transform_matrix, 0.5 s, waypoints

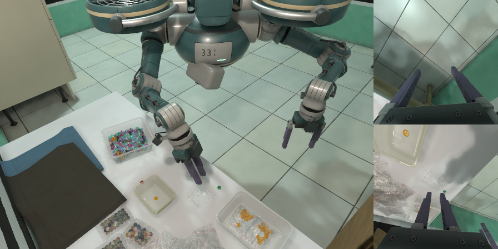R 460 -48 86, 14 31 -94, -92 40 0, 22. L 307 294 55, 0 0 -100, 0 100 0, 80. Camera 886 -41 692, -73 -6 -68, -4 100 -5
right matrix: -0.374 -0.917 0.137 0.460 -0.863 0.398 0.311 -0.048 -0.340 -0.002 -0.941 0.086; gripper: 0.022
left matrix: -1.000 0.000 0.000 0.307 0.000 1.000 0.001 0.294 0.000 0.001 -1.000 0.055; gripper: 0.080

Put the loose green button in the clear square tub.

right matrix: -0.157 -0.986 0.063 0.446 -0.913 0.169 0.371 0.014 -0.376 0.001 -0.926 0.046
left matrix: -1.000 0.000 0.000 0.307 0.000 1.000 0.000 0.294 0.000 0.000 -1.000 0.055
